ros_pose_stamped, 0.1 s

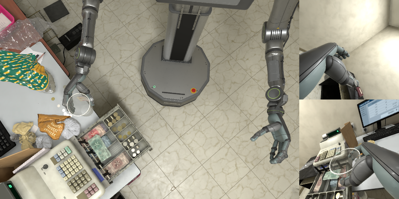R 527 -489 215, 75 39 -53, 47 -88 1, 83, tips 18 6 148, 25 107 149, 5 105 149, -15 102 145, -32 104 130. L 642 316 347, 71 -70 4, -70 -71 -7, 96, tips 18 -1 149, 25 -114 150, 5 -116 149, -15 -117 145, -32 -113 127. Camera 705 -141 1278, -23 -3 -97, -10 99 0
right_pose: {position: {x: 0.5275, y: -0.4887, z: 0.2149}, orientation: {x: -0.849, y: -0.214, z: -0.469, w: 0.113}}
right_gripper: {position: 0.0825}
right_thumb: {thumb_x: 0.0182, thumb_y: 0.0056, thumb_z: 0.1479}
right_index: {index_x: 0.0247, index_y: 0.1066, index_z: 0.1491}
right_middle: {middle_x: 0.0048, middle_y: 0.1051, middle_z: 0.1491}
right_ring: {ring_x: -0.0147, ring_y: 0.1021, ring_z: 0.1446}
right_little: {little_x: -0.0324, little_y: 0.1042, little_z: 0.1300}
left_pose: {position: {x: 0.6423, y: 0.3160, z: 0.3467}, orientation: {x: 0.633, y: -0.283, z: 0.676, w: 0.250}}
left_gripper: {position: 0.0963}
left_thumb: {thumb_x: 0.0179, thumb_y: -0.0009, thumb_z: 0.1491}
left_index: {index_x: 0.0246, index_y: -0.1139, index_z: 0.1497}
left_middle: {middle_x: 0.0049, middle_y: -0.1159, middle_z: 0.1490}
left_ring: {ring_x: -0.0148, ring_y: -0.1170, ring_z: 0.1446}
left_little: {little_x: -0.0324, little_y: -0.1130, little_z: 0.1272}

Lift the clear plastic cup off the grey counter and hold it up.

right_pose: {position: {x: 0.5385, y: -0.4558, z: 0.2228}, orientation: {x: -0.841, y: -0.247, z: -0.464, w: 0.132}}
right_gripper: {position: 0.0678}
right_thumb: {thumb_x: 0.0181, thumb_y: 0.0120, thumb_z: 0.1481}
right_index: {index_x: 0.0247, index_y: 0.1039, index_z: 0.1492}
right_middle: {middle_x: 0.0049, middle_y: 0.1018, middle_z: 0.1481}
right_ring: {ring_x: -0.0147, ring_y: 0.1016, ring_z: 0.1446}
right_little: {little_x: -0.0323, little_y: 0.1042, little_z: 0.1299}
left_pose: {position: {x: 0.6469, y: 0.2966, z: 0.3401}, orientation: {x: 0.630, y: -0.323, z: 0.654, w: 0.268}}
left_gripper: {position: 0.1036}
left_thumb: {thumb_x: 0.0180, thumb_y: 0.0055, thumb_z: 0.1479}
left_index: {index_x: 0.0246, index_y: -0.1164, index_z: 0.1487}
left_middle: {middle_x: 0.0048, middle_y: -0.1153, middle_z: 0.1490}
left_ring: {ring_x: -0.0149, ring_y: -0.1168, ring_z: 0.1446}
left_little: {little_x: -0.0334, little_y: -0.1170, little_z: 0.1250}
